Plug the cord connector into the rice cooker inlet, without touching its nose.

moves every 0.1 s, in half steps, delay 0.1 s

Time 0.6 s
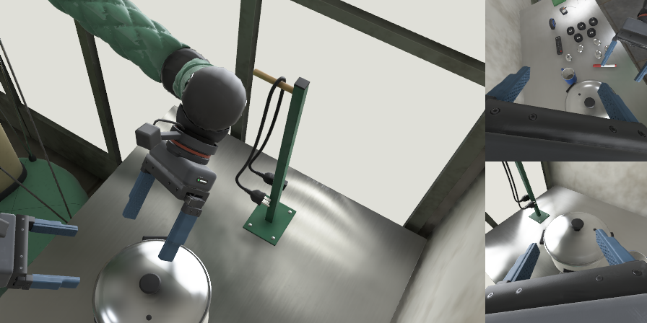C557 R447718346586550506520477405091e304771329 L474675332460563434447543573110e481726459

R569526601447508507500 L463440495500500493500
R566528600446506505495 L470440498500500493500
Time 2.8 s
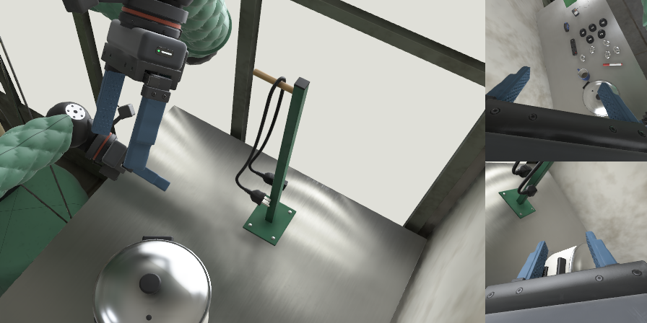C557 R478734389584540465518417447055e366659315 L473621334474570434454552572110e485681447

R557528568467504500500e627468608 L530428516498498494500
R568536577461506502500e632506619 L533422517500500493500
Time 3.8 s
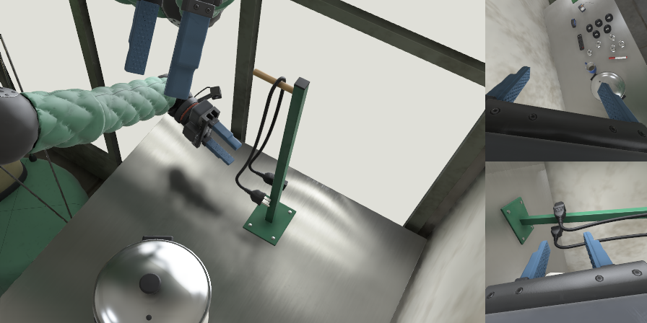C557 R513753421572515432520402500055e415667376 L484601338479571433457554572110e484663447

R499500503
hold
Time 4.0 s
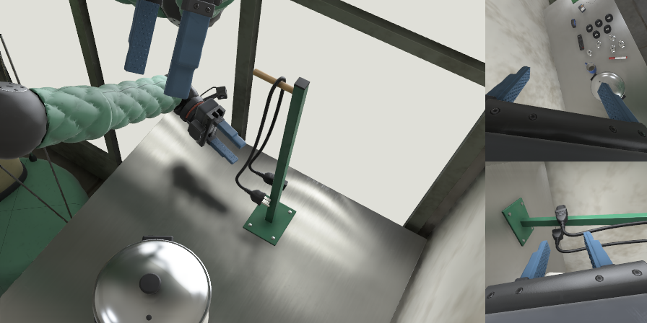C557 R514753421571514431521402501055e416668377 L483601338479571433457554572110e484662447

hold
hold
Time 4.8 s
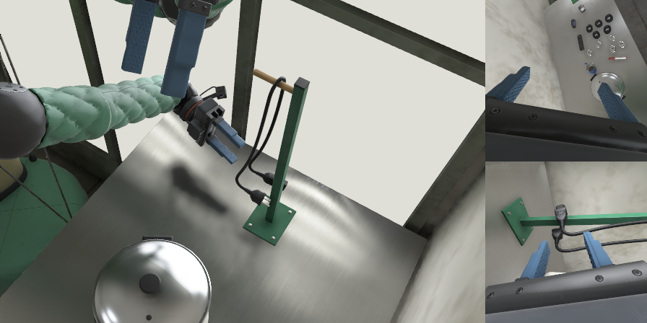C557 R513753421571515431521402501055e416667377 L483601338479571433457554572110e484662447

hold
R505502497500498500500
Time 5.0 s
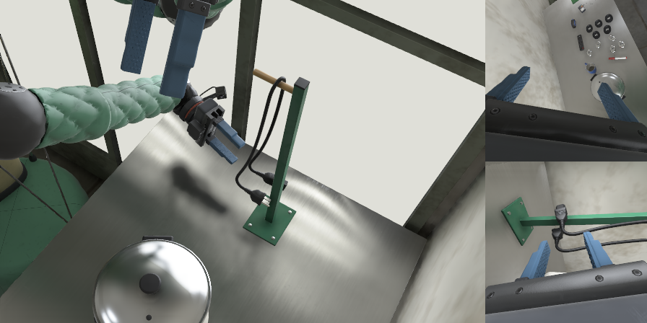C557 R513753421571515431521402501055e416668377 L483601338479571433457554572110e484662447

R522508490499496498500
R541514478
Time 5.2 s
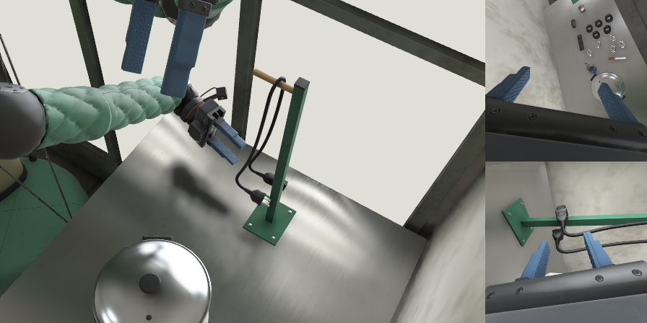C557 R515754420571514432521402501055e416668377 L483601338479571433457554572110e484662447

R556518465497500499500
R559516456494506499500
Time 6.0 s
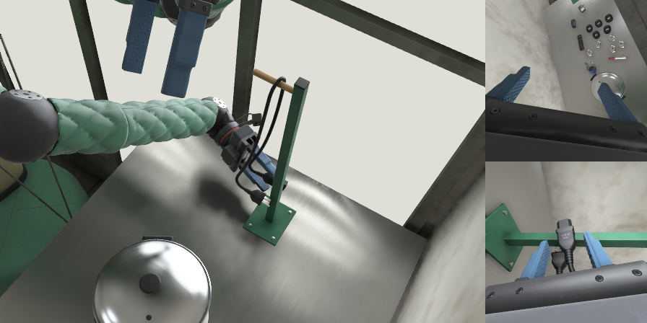C557 R532759406564511424520402503055e418677382 L483601338479571433457554572110e484662447

hold
hold
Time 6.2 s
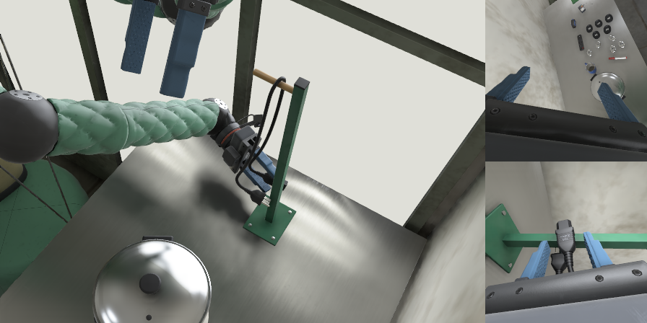C557 R533759406565511425520402503055e418677382 L483601338479571433457554572110e484662447

R497496499500500500460
R497496499500500500460
R497496499500500500460
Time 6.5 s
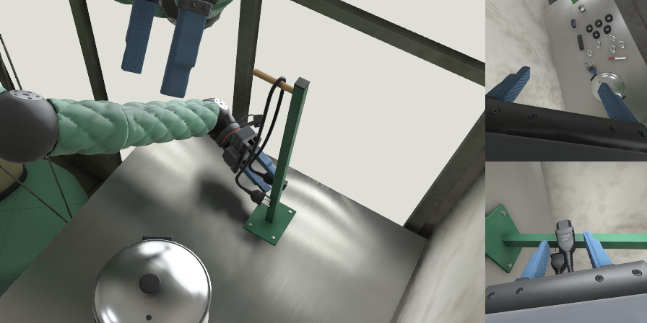C557 R533759406565511425520402503052e418677382 L483601338479571433457554572110e484662447

R496496501500500500460
hold
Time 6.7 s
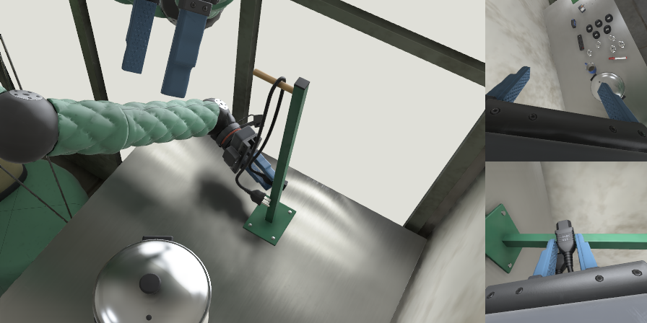C557 R533759406565511425521402503025e418677382 L483601338479571433457554572110e484662447

hold
hold
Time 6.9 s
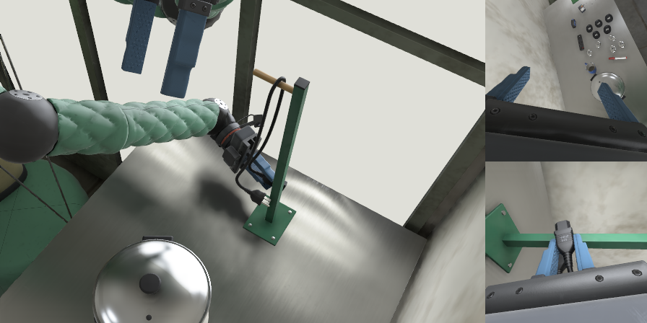C557 R533759406565511425521402503024e418677382 L483601338479571433457554572110e484662447

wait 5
R475508509509504496500
R449522517518510491500
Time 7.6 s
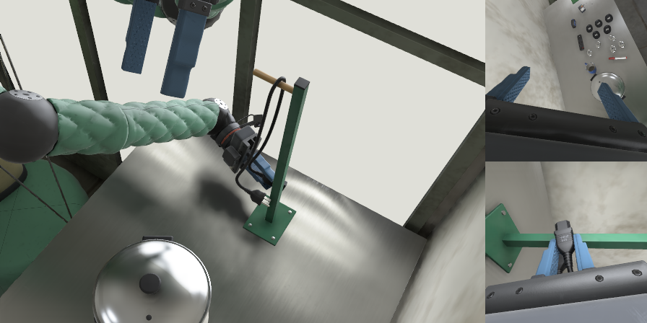C557 R531760406564512424520402501024e418678381 L483601338479571433457554572110e484662447

R421536521529520486500
R403544521537528480500
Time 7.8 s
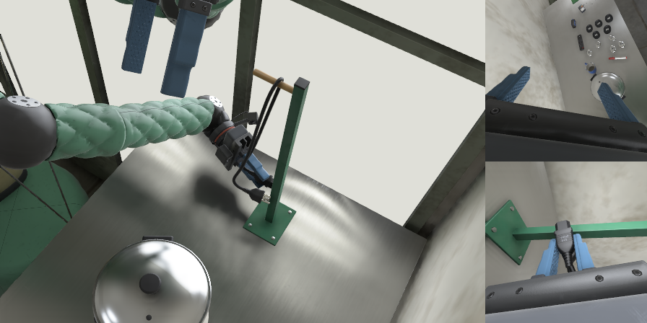C557 R526762408562515423517402494024e417679380 L483601338479571433457554572110e484662447

R401546513538532475500
R408544503536534471500e485560474
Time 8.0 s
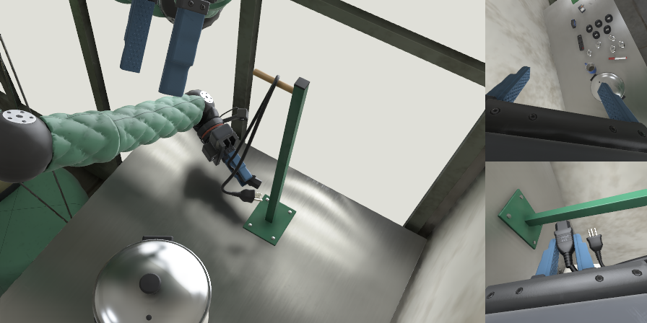C557 R514767410553524419505403475024e415686374 L482601338479571433457554572110e484662447

R418536492532536469500e489542483
R427526488528538467500e492528488
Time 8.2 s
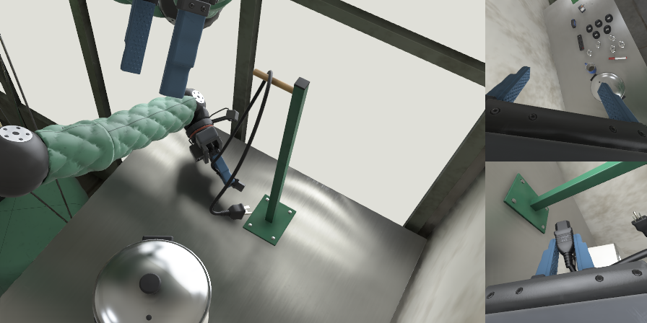C557 R508770410548527416495406466024e414689373 L483601338479571433457554572110e484663447

R433520482526538466500e496514493
R436516480523540463500e497504495
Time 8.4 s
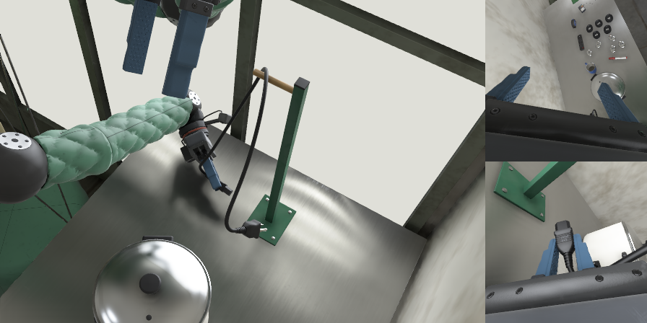C557 R499774408538532413476413458024e412691370 L483601338479571433457554572110e484663447

R445510474519540461500e500494500
R448512472518540462500e496508493
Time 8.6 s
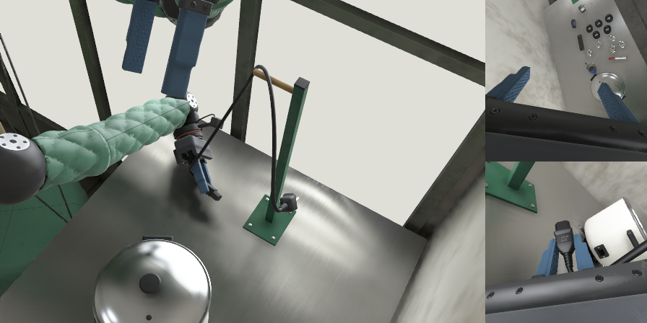C557 R495774406532533411462418456024e412689370 L483601338479571433457554572110e484662447

R453508469515540461500e495510489
R455508465512538461500e493514486
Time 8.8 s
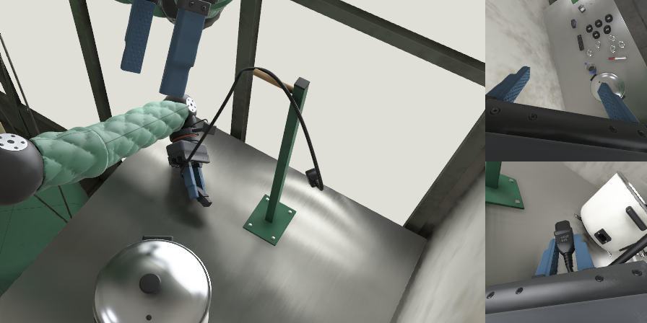C557 R489776402522535409442430459024e411689368 L483601338479571433457554572110e484662447

R458508463511538459500e493506486
R462504461511538459500e491508482
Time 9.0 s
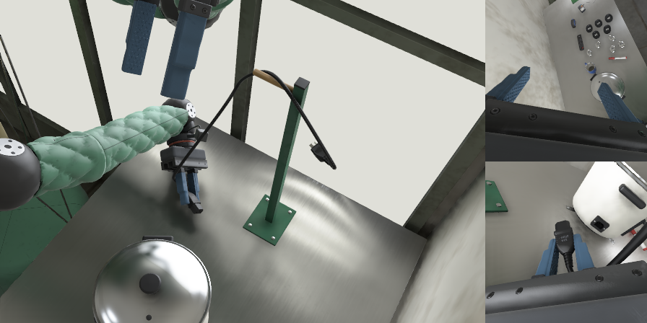C557 R485777398515536408427441465024e410689366 L483601338479571433457554572110e484662447

R463506462510538457500e491504482
R462506458510538457500e489494481
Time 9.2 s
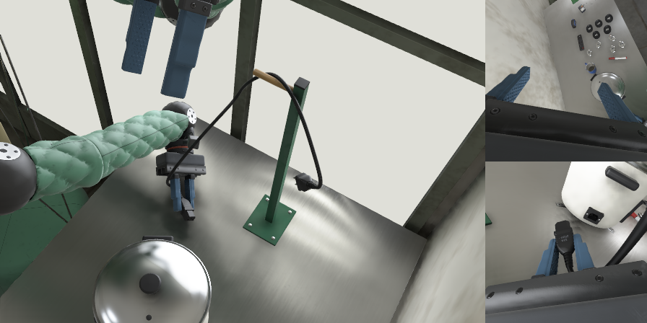C557 R482778396509538408418450471024e410689364 L483601338479571433457554572110e484662447

R465502454509536456500e485486474
R466506453511534455500e485488469
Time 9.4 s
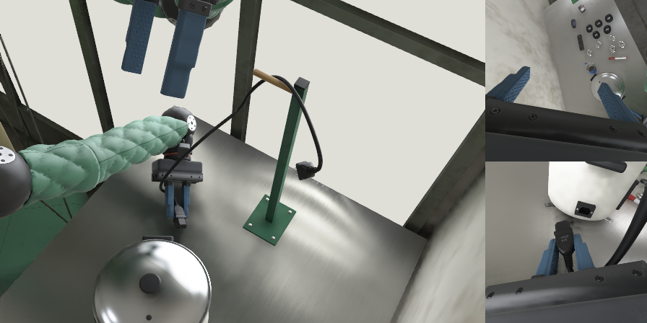C557 R478778390502540408406469484024e408686360 L483601338479571433457554572110e484662448

R468510456511528459500e481490467
R471504459512524461500e474498457
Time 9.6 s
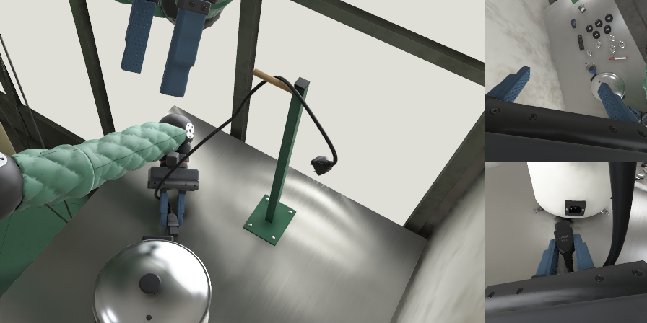C557 R475780385498544410402484494024e406684356 L483602338479571433457554572110e484663447

R477498469511518469500
R481506479507512478500
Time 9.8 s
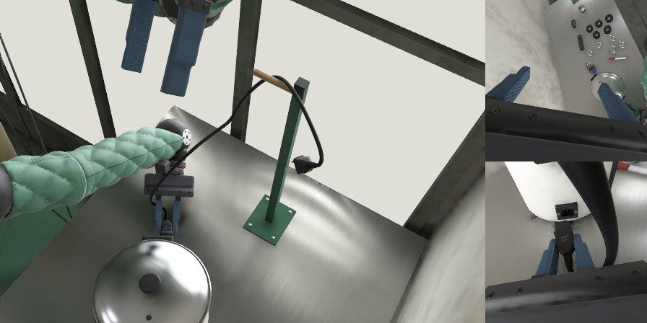C557 R472781382498548412400495500024e403684352 L483601338479571433457554572110e484663448

R491498489502504489500
hold
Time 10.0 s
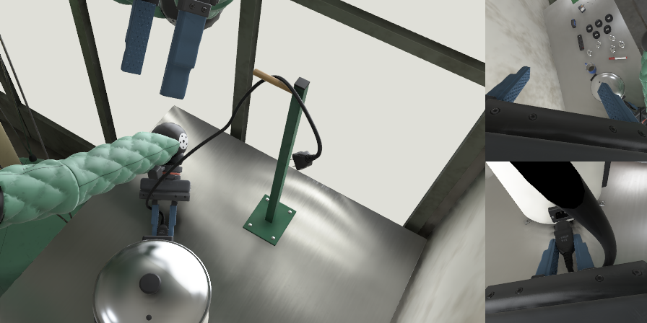C557 R472781380498549413400500502024e401684350 L483601338479571433457554572110e484662448

hold
hold
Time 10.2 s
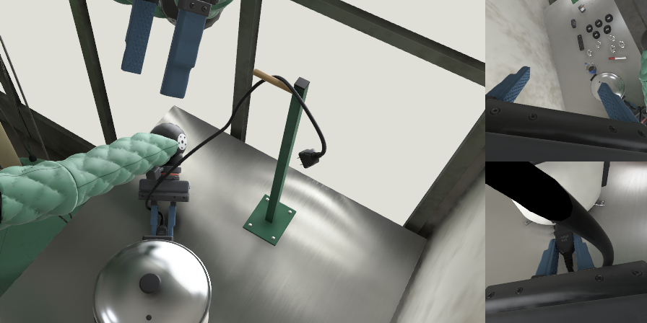C557 R472781380498549413400500502024e401684350 L483601338479571433457554572110e484663448

hold
hold
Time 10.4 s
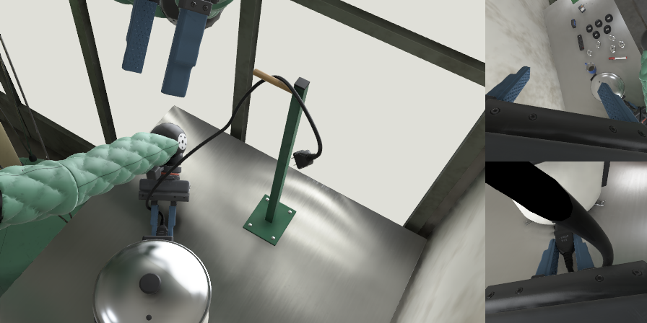C557 R472781380498549413400500502024e401684350 L483601338479571433457554572110e484663448

hold
hold
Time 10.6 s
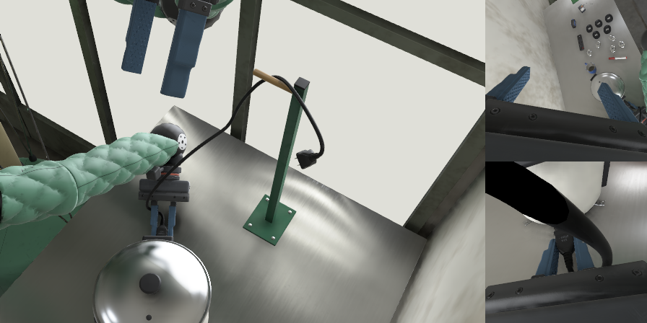C557 R472781380498549413400500502024e401684349 L483601338479571433457554572110e484663448

hold
hold
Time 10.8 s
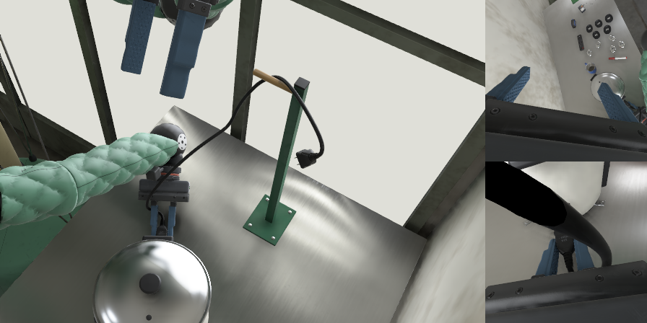C557 R472781380498549413400500502024e401684349 L483601338479571433457554572110e484663448

R497498499
hold
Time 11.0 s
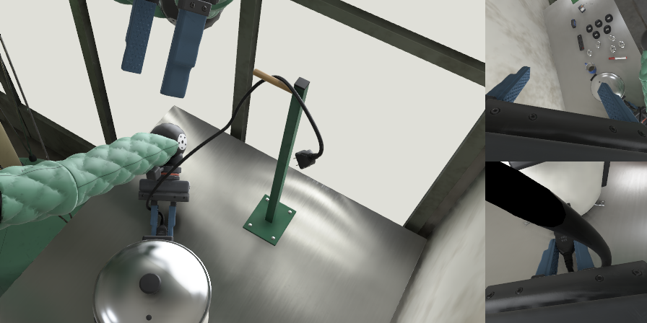C557 R472781380498549413400500502024e401684349 L483601338479571433457554572110e484663448

hold
hold
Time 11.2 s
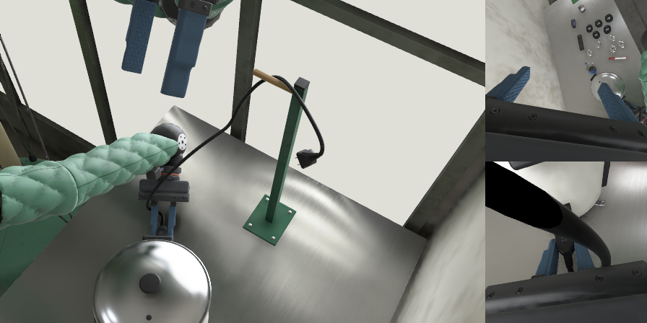C557 R472781380498549413400500502024e401684349 L483601338479571433457554572110e484663448

R496496501501500509500
R496496501501500519500
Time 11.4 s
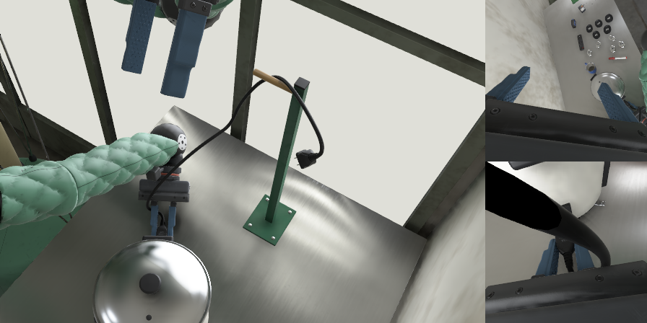C557 R471781380498549413400499502024e401684349 L483601338479571433457554572110e484663448

R496496501500500529500
R496498501499500534500e524494537
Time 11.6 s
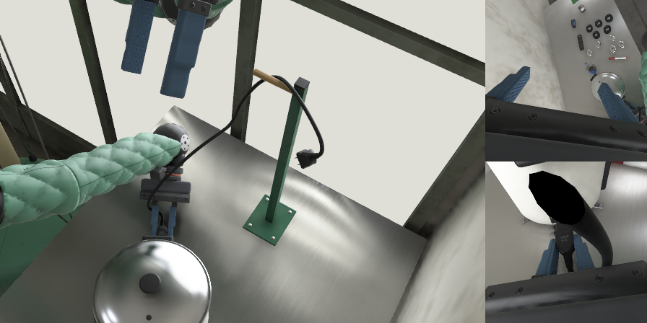C557 R471781380494549413400491502024e402684350 L483601338479571433457554572110e484663448

R494496502500500536500e531480547
R494494502501502531500
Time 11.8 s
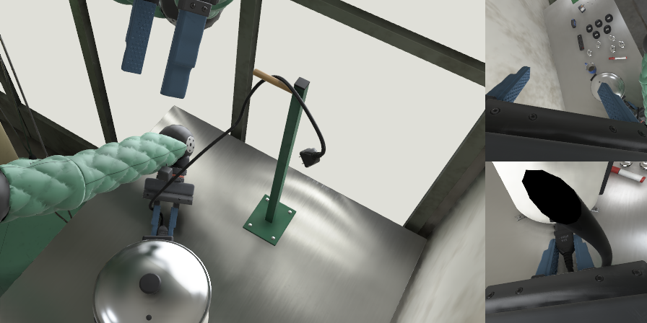C557 R471781380488547413403477502024e404683353 L483601338479571433457554572110e484663448

R496496501502502521500
hold
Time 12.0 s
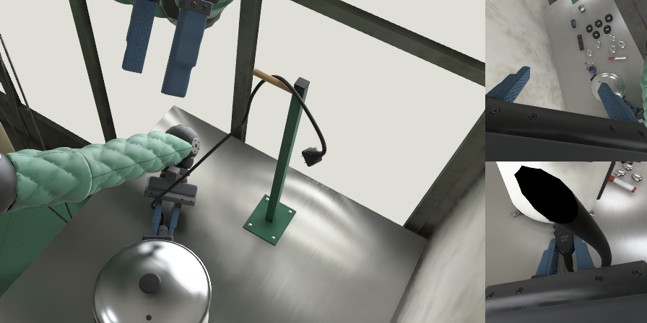C557 R471781380481546413406466502024e406681357 L483601338479571433457554572110e484663448

R496496498
hold
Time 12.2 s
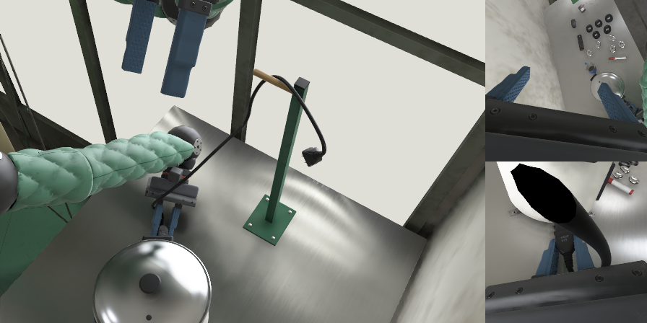C557 R471781380481546413406465502024e406681357 L483601338479571433457554572110e484662447

hold
R479498502498498504500
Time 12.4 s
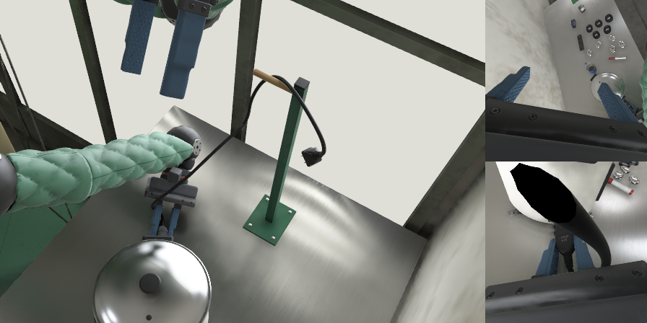C557 R471780380481546413406466502024e406681357 L483601338479571433457554572110e484663448

R461498502498498508500e499500498
R448500501499500513500e503488505
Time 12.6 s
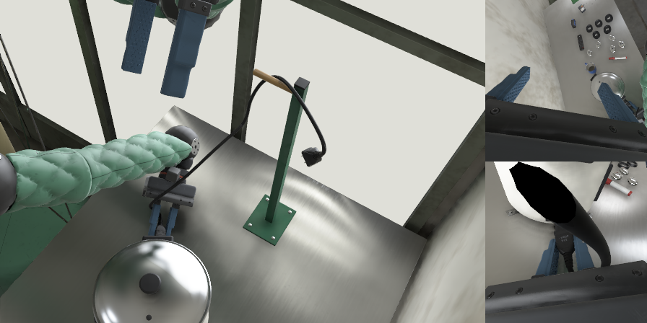C557 R467781380481545413407463501024e406680356 L483601338479571433457554572110e484663448

R444500499500500514500e507476510
R461500499499500510500e507490510
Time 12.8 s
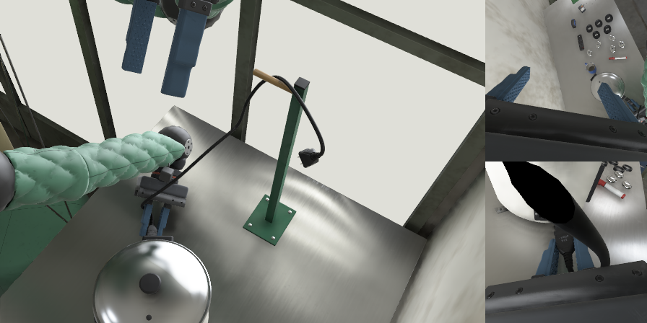C557 R462781380479543412409458501024e406676357 L483601338479571433457554572110e484662448

R484498501e504504507
Re503514508
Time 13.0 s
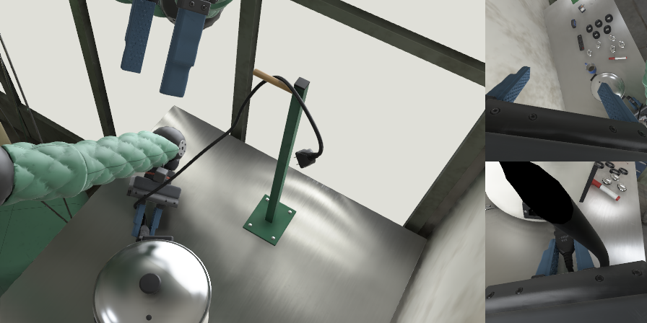C557 R460781380478543412410456501024e407675357 L482601338479571433457554572110e484662448

R497498499
hold
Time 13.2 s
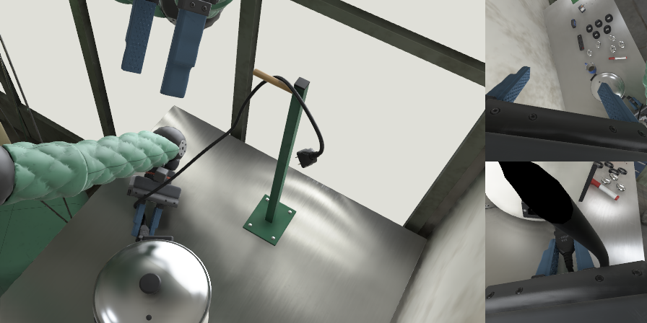C557 R460781380478543412410456502024e407675357 L483601338479571433457554572110e484663448

hold
hold
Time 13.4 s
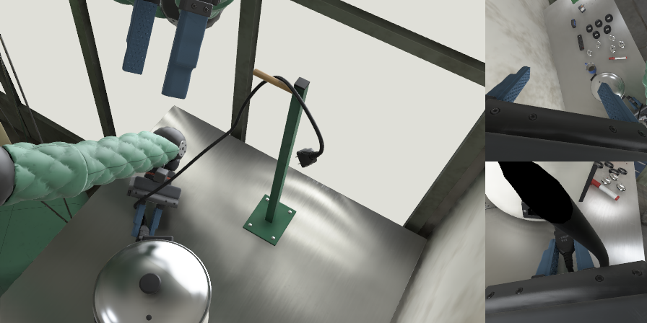C557 R460781380478543412410456502024e407675357 L483601338479571433457554572110e484663447

hold
hold
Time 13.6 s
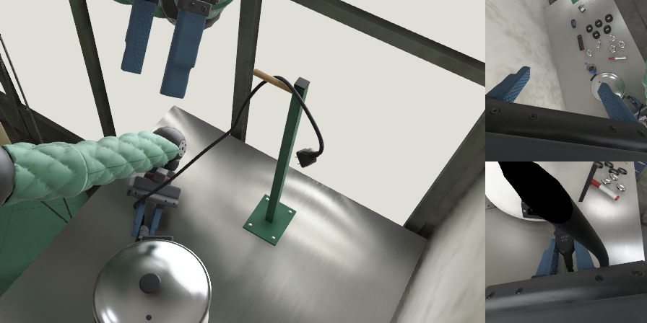C557 R460781380478543412410456502024e407675357 L483601338479571433457554572110e484663448

hold
hold
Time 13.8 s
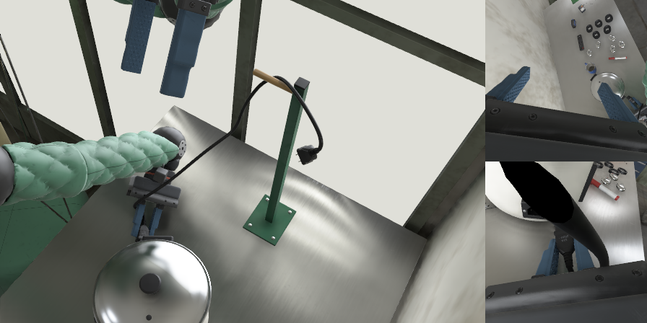C557 R460781380478543412410456502024e407675357 L483601338479571433457554572110e484663448

hold
hold
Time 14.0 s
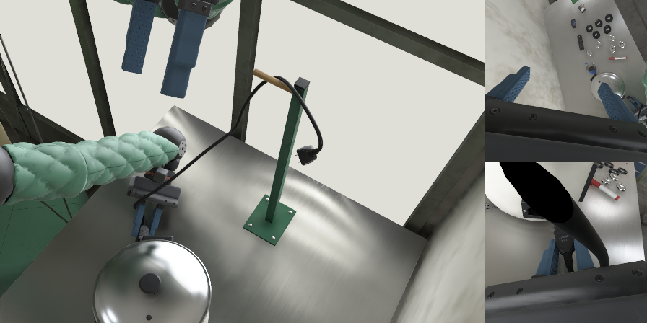C557 R460781380478543412410456502024e407675357 L483601338479571433457554572110e484663448

R504498499501500490500
R513498498501502483500
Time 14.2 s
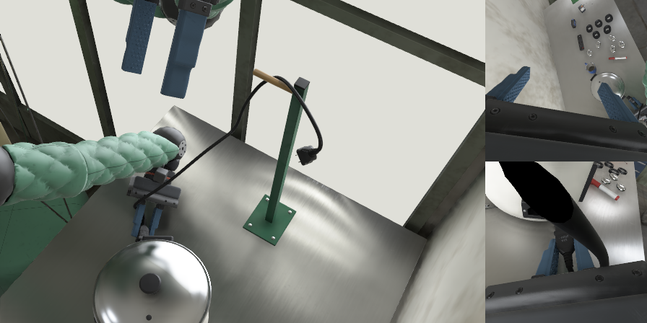C557 R460781380478543412410457502024e407675357 L483601338479571433457554572110e484663448

R521498496501502473500
R526500492501500466500
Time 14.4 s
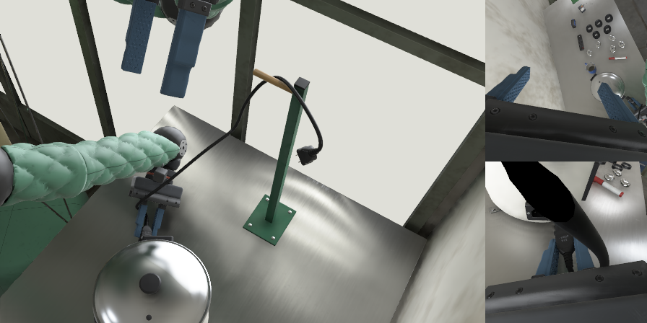C557 R463781380482545413406466502024e406675357 L483601338479571433457554572110e484663448

R531500489501500461500
R530500487502500463500
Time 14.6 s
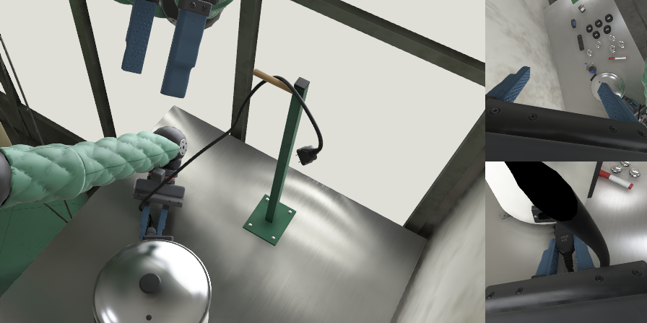C557 R466782379488548413402479502024e405675355 L483601338479571433457554572110e484663448

R527500487502500467500
R522498486501500473500
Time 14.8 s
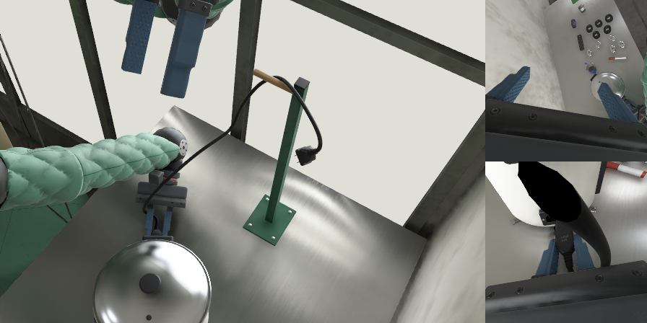C557 R469782377494549413400491502024e404675354 L483601338479571433457554572110e484663448

R513498487499500481500
R505498489499500488500
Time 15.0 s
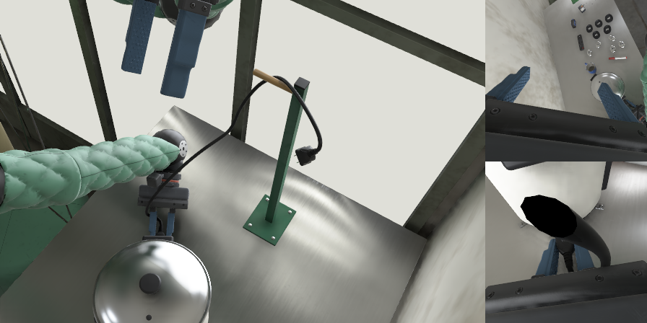C557 R471782376496550413400497503024e404675353 L483601338479571433457554572110e484663448

R500498493
hold
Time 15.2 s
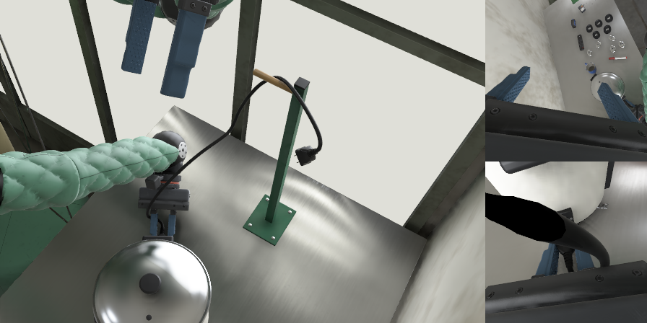C557 R472782375498550413400500502024e404675352 L483601338479571433457554572110e484663448

hold
hold
R496498498502500499500
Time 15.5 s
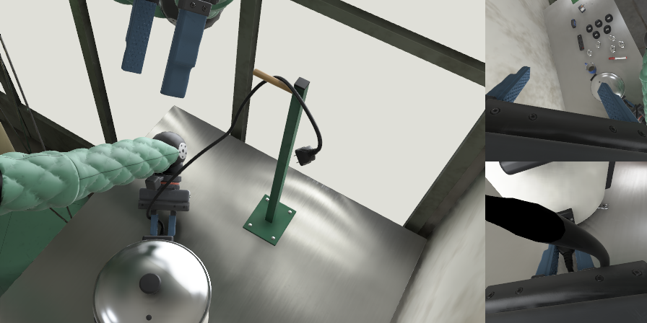C557 R472782375498550413400500502024e403675352 L483601338479571433457554572110e484663448

R497498495502498499500
R497498492
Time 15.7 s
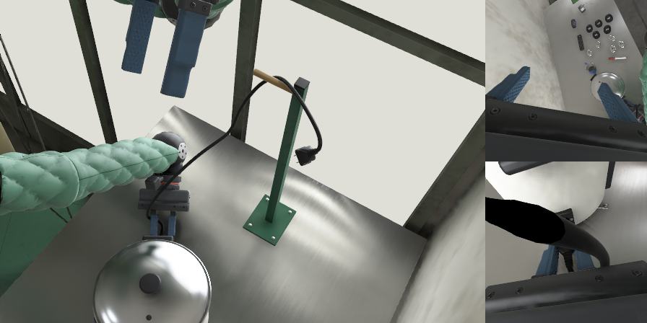C557 R472782375498550413400500502024e403675352 L483601338479571433457554572110e484663448

hold
R497498495
